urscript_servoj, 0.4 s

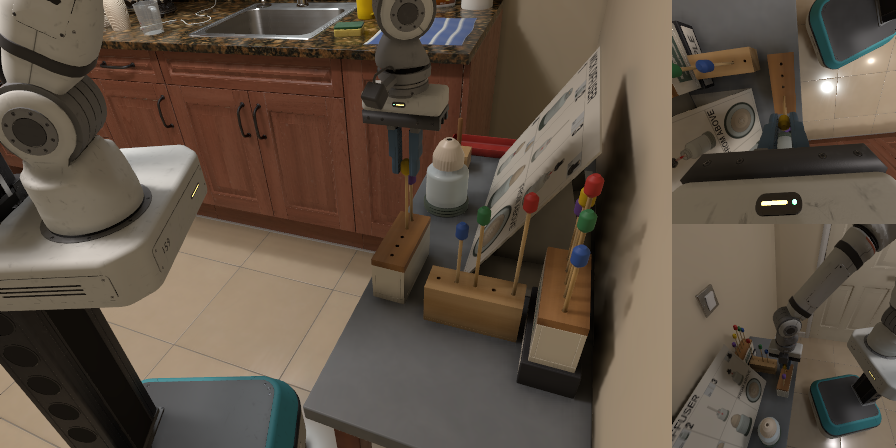R joints -5 26 113 1 40 -62, 541 39 984, 1 1 -100, -92 40 -1, 16. Torso joints 551. Base. Camera 494 -582 1342, -9 80 -59, 99 4 -9
servoj([-0.0789, 0.4549, 1.9764, 0.0096, 0.6985, -1.0902])
rq_move(218)
set_torso([0.551])
set_base([0.000, 0.000, 0.0000])

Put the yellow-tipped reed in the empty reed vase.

servoj([-0.0803, 0.4592, 1.9750, 0.0088, 0.6952, -1.0884])
rq_move(255)
